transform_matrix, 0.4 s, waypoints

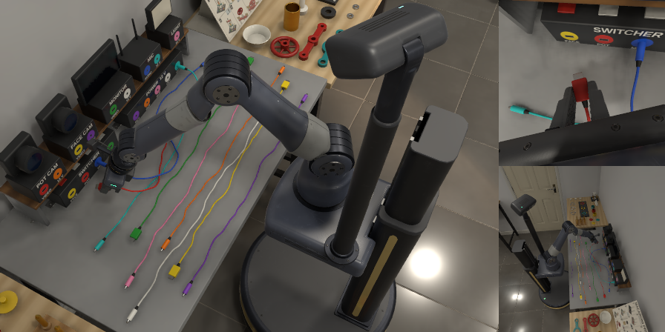R 594 282 78, 45 21 -87, 42 -91 0, 20. Base. Camera -123 783 1320, 26 -50 -83, -88 -47 0
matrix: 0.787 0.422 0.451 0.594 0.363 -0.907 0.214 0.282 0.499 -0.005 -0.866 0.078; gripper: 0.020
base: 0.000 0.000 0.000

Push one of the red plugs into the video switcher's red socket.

matrix: 0.859 0.144 0.492 0.612 0.124 -0.990 0.074 0.271 0.497 -0.003 -0.868 0.055; gripper: 0.000
